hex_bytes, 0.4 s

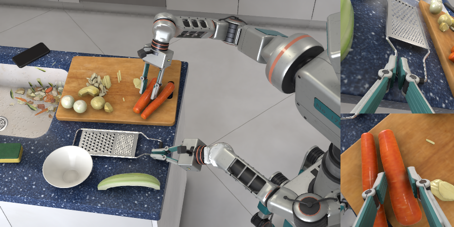R -139 1498 1338, -27 88 -39, -83 0 56, 39. L -106 1525 1067, -83 44 35, 25 -27 93, 5. Camera 1549, -3 77 63, 100 4 0

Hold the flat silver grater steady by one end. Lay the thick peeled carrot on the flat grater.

9E07F96647C9804864CA4800800800800800800FFF
